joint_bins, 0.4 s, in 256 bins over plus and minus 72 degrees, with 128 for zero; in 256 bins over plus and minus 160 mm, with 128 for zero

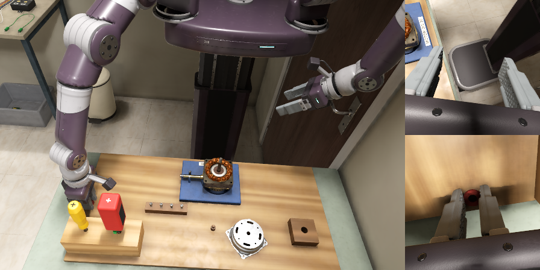R joints 30 85 20 50 0 24 62, 449 -410 26, 0 0 -100, 100 -3 0, 21. L joints 23 38 28 122 47 38 -9, 225 149 268, -31 -62 -72, -90 44 0, 72. Torso joints 971. Base. Camera 867 -122 800, -68 4 -73, -2 100 7

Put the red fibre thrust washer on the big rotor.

118 102 143 154 130 112 136 41 128 128 128 128 128 128 128 194 128 128 128 128
